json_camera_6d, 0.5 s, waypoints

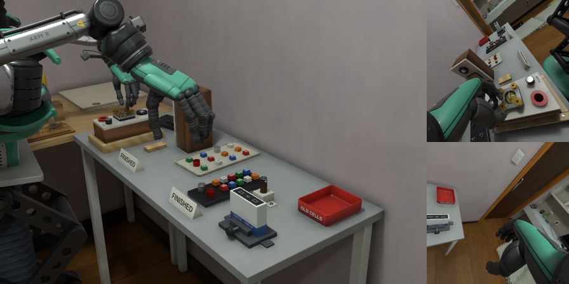R -58 -15 825, 4 93 38, 98 3 -19, 60, tips 15 9 124, 21 84 125, 4 84 125, -12 85 122, -27 87 109. L -308 -138 1692, 1 93 38, -75 -24 62, 24, tips 15 -27 124, 24 -66 125, 6 -66 125, -10 -40 66, -21 -39 60. Base. Camera 645, -3 -92 -39
{"right": {"position": [-0.058, -0.015, 0.825], "rotation": [0.190, -0.378, 0.906, 0.981, 0.033, -0.191], "gripper": 0.060, "thumb": [0.015, 0.009, 0.124], "index": [0.021, 0.084, 0.125], "middle": [0.004, 0.084, 0.125], "ring": [-0.012, 0.085, 0.122], "little": [-0.027, 0.087, 0.109]}, "left": {"position": [-0.308, -0.138, 1.692], "rotation": [-0.660, 0.293, -0.692, -0.751, -0.239, 0.616], "gripper": 0.024, "thumb": [0.015, -0.027, 0.124], "index": [0.024, -0.066, 0.125], "middle": [0.006, -0.066, 0.125], "ring": [-0.010, -0.040, 0.066], "little": [-0.021, -0.039, 0.060]}, "base": [0.000, 0.000, 0.000]}

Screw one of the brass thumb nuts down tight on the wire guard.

{"right": {"position": [-0.058, -0.015, 0.824], "rotation": [0.190, -0.378, 0.906, 0.981, 0.033, -0.192], "gripper": 0.060, "thumb": [0.015, 0.009, 0.124], "index": [0.021, 0.085, 0.126], "middle": [0.004, 0.085, 0.125], "ring": [-0.012, 0.085, 0.122], "little": [-0.027, 0.087, 0.109]}, "left": {"position": [-0.308, -0.136, 1.689], "rotation": [0.189, 0.363, -0.912, -0.982, 0.089, -0.168], "gripper": 0.024, "thumb": [0.016, -0.026, 0.124], "index": [0.024, -0.066, 0.125], "middle": [0.006, -0.066, 0.125], "ring": [-0.010, -0.040, 0.066], "little": [-0.021, -0.039, 0.059]}, "base": [0.000, 0.000, 0.000]}
